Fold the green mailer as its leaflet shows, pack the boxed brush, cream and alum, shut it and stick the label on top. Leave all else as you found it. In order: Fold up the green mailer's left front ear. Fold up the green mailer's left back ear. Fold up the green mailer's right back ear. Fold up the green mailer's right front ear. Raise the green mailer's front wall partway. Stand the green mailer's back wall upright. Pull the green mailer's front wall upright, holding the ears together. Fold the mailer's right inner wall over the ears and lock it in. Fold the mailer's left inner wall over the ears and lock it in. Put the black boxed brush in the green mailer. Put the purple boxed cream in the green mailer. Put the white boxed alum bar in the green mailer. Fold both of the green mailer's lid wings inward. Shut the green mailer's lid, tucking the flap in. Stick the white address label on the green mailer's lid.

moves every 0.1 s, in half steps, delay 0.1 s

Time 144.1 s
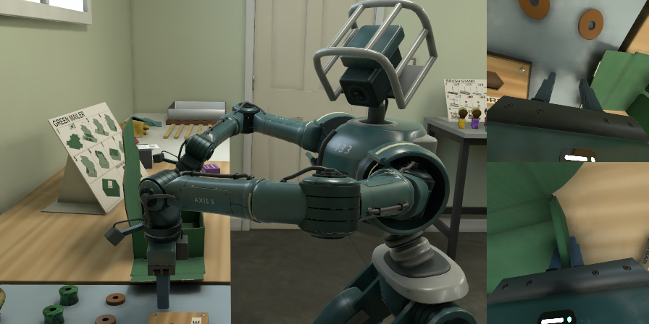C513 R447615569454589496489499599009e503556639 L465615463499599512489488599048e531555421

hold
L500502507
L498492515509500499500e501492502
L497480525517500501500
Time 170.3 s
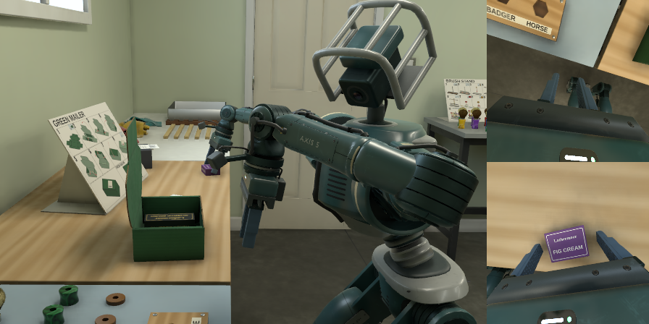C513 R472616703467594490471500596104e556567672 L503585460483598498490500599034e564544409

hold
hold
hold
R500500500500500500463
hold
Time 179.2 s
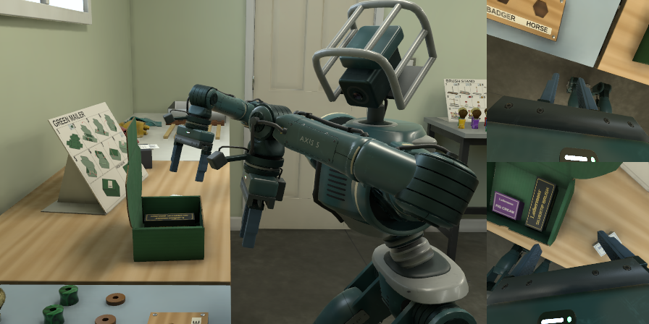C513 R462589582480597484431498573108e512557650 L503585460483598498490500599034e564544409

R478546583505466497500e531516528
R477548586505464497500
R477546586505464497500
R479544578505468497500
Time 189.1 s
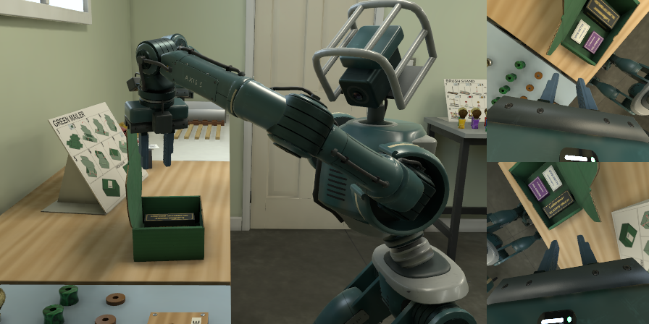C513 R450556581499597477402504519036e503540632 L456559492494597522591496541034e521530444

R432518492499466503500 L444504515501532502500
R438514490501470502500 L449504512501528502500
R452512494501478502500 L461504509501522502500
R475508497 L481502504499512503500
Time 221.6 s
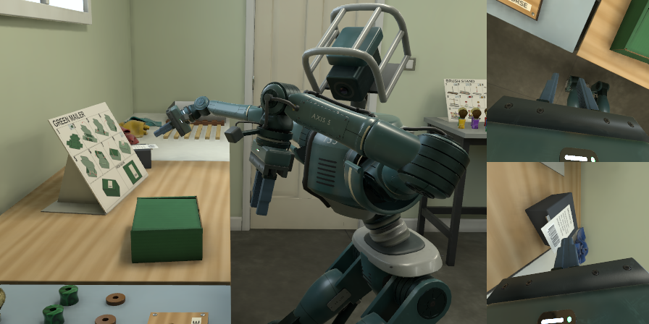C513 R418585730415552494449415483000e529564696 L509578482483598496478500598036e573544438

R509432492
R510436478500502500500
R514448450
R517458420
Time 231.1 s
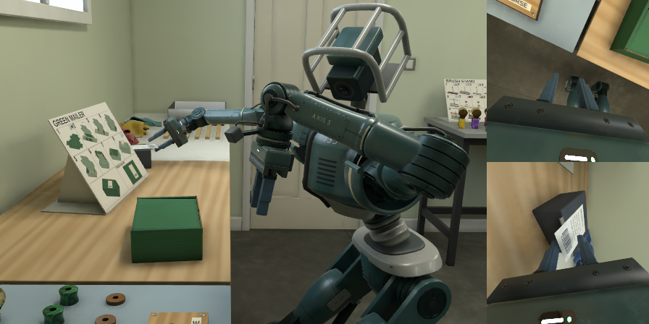C513 R414599730415552493450415483036e523564693 L509578482483598496478500598036e573544438

hold
R501500502
hold
R501500502
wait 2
R500498500500500500464
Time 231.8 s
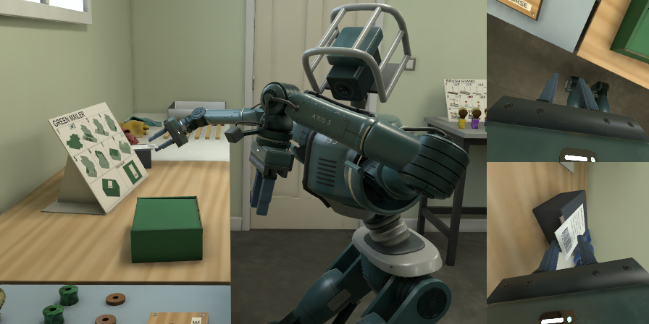C513 R414599730415551493450415483036e523564694 L509578482483598496478500598036e573544438

hold
R499496498
R499494498
R500492500
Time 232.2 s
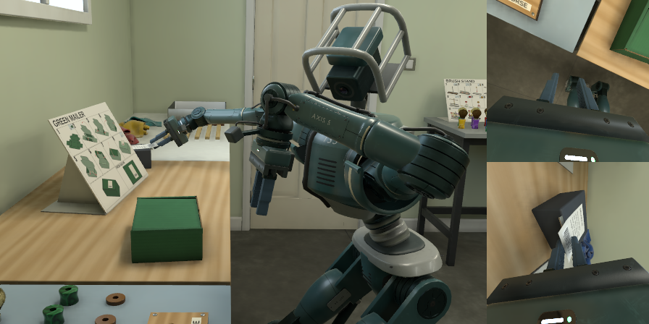C513 R414599730415552493450415483010e524564694 L509578482483598496478500598036e573544438

R500492500
hold
hold
hold
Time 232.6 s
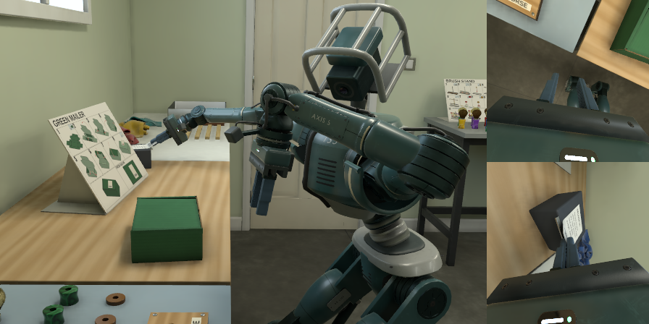C513 R414597730414551493450415483000e523564693 L509578482483598496478500598036e573544438

R507488503
R512476504
R513470502
R509470499
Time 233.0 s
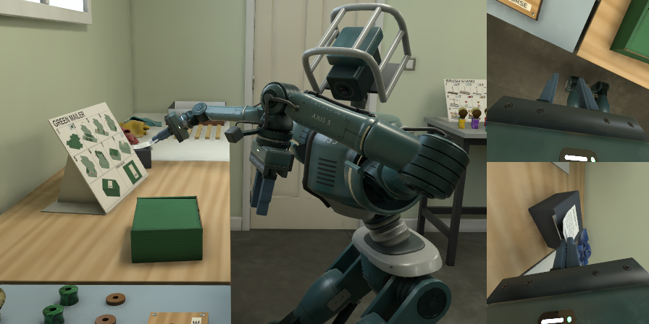C513 R416594731415551493450415483000e525563694 L509578482483598496478500598036e573544438

R507460500
R507450500
R508444502
R507442500
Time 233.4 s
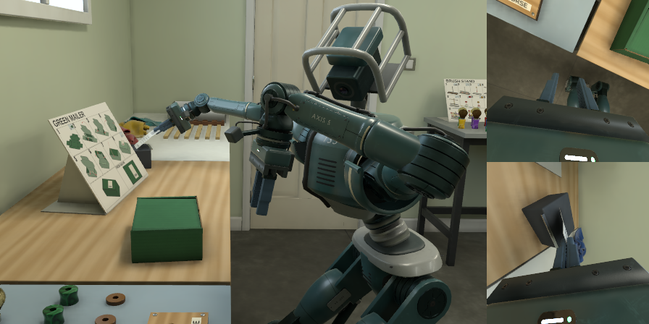C513 R417584731415552493450415483000e527562695 L509578482483598496478500598036e573544438

R507442500
R506446499
R503466501
R500490500
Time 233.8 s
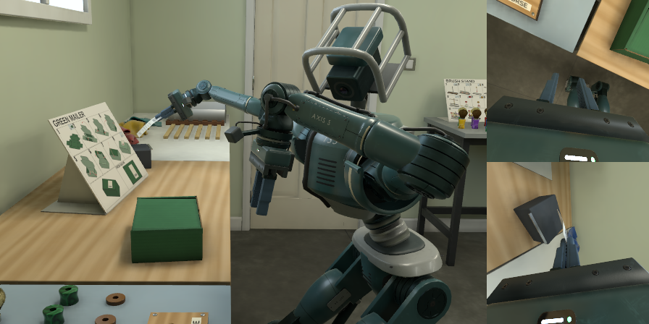C513 R419572731415552493450415483000e527559694 L509578482483598496478500598036e573544438

hold
hold
R505494462
R512488423500502500500
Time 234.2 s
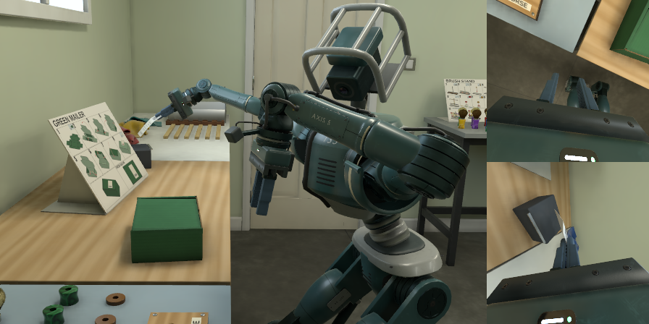C513 R419572730415552493450415483000e527559695 L509578482483598496478500598036e573544438

R518480405
R517482401500502500500
R518484398500502500500
R517484396500502500500
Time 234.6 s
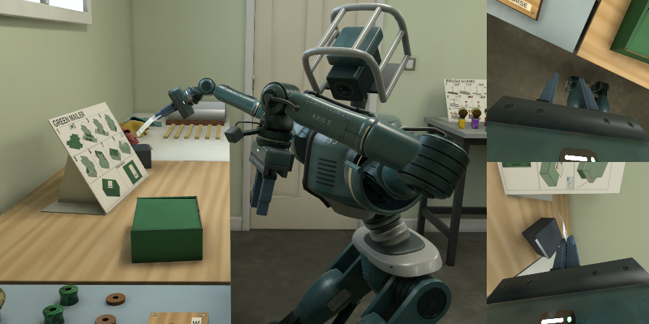C513 R422568709414551495450415484000e536567698 L509578482483598496478500598036e573544438

R517484396
R516484395499502498500
R517484396
R517484396497502499500
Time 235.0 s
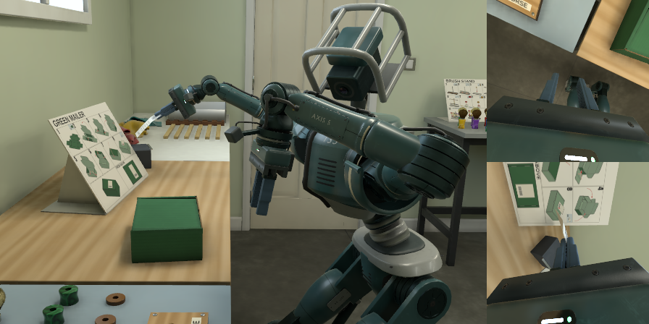C513 R426564683414552497449415485000e539568699 L509578482483598496478500598036e573544438

R515484397498502501500
R517484396500502500500
R517484396
R517484396499502498500
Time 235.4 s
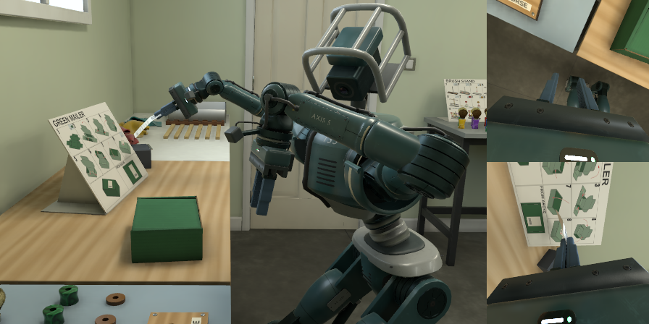C513 R429560663414551498449415486000e535565698 L509578482483598496478500598036e573544438

R515482397e458458481
R516484399500502500500e459450478
R518482398500504500500
R517484396
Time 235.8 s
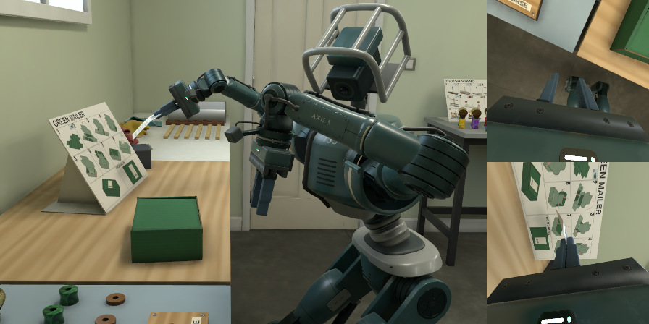C513 R433557640414551500449415487000e526556694 L509578482483598496478500598036e573544438

R517488396499502498500
R520490397
R523492398500502500500e450442439
R524498397500502500500e452440431
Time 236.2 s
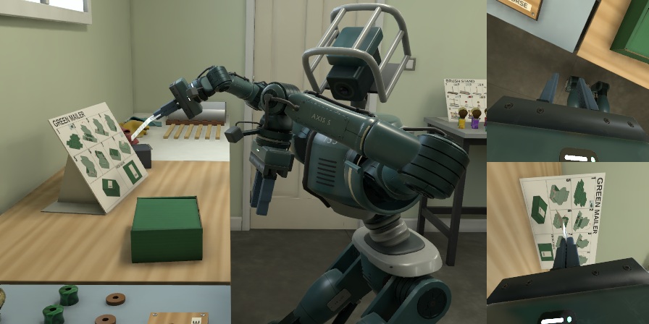C513 R437554617414552502448415488000e514544684 L509578482483598496478500598036e573544438

R524500397500502500500e452446424
R523500398500502500500e455450417
R523502398500502500500e458454411
R525504398500502500500e464460405
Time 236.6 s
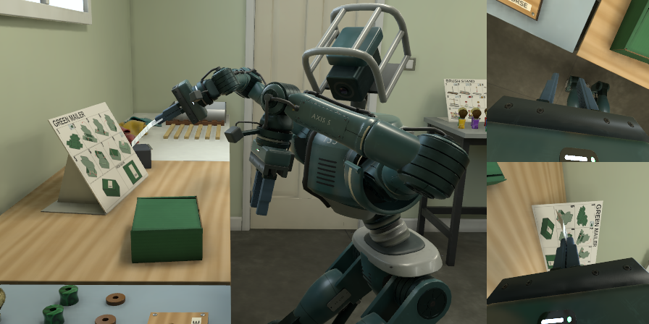C513 R441553594414551504448415489000e503531667 L509578482483598496478500598036e573544438

R529514401499502498500e469468402
R531526404497502499500
R533538410498502501500
R534552417500504500500
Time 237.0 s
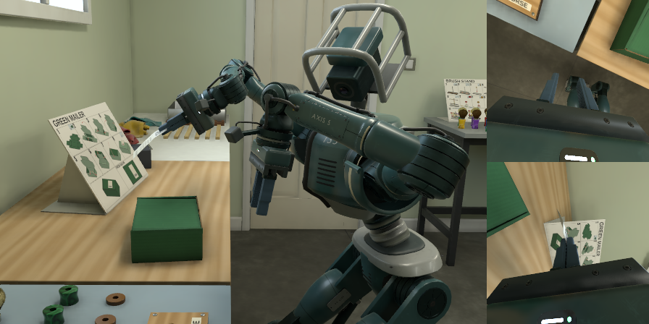C513 R448557572415552505448415491000e495524646 L509578482483598496478500598036e573544438

R533558419
R534560421500502500500e486508403
R536560420500502500500e493512399
R537558422500502500500e497520402
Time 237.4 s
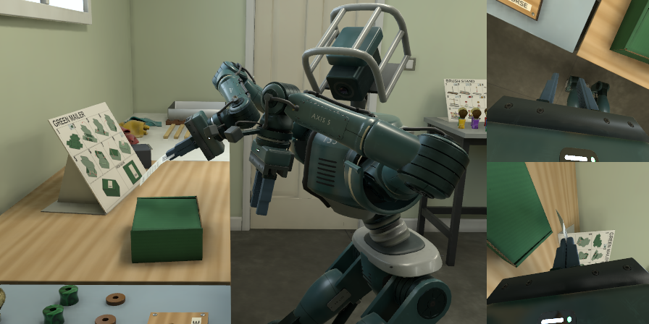C513 R455570554415551508448415492000e491525624 L509578482483598496478500598036e573544438

R524542446
R509516480
R502502499
hold
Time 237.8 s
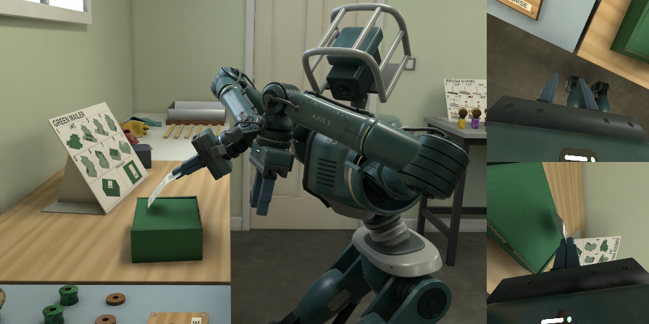C513 R459577544415551509448415492000e490528609 L509578482483598496478500598036e573544438

hold
hold
hold
R497522499
